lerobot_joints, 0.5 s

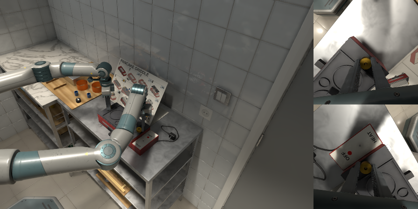R joints 80 36 -64 71 -105 106 163, 733 -330 96, 0 0 -100, -74 67 0, 29. L joints 89 -2 -81 52 -96 96 -163, 728 -62 97, 0 0 -100, 60 80 0, 27. Torso joints 709. Base. Camera 170 -940 981, 58 50 -65, 69 -72 5
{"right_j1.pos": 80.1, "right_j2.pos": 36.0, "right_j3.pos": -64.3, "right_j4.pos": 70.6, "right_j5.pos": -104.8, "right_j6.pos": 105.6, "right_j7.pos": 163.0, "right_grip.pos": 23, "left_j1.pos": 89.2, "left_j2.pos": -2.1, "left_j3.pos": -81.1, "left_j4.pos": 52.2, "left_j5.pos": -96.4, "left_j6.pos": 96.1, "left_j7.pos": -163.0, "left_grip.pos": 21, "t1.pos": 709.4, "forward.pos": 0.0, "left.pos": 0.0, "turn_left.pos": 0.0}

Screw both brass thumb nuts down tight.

{"right_j1.pos": 80.2, "right_j2.pos": 36.0, "right_j3.pos": -64.6, "right_j4.pos": 70.3, "right_j5.pos": -104.6, "right_j6.pos": 105.4, "right_j7.pos": 158.7, "right_grip.pos": 31, "left_j1.pos": 89.2, "left_j2.pos": -2.2, "left_j3.pos": -81.1, "left_j4.pos": 52.0, "left_j5.pos": -96.4, "left_j6.pos": 96.2, "left_j7.pos": -159.3, "left_grip.pos": 31, "t1.pos": 709.4, "forward.pos": -0.1, "left.pos": 0.1, "turn_left.pos": 0.0}
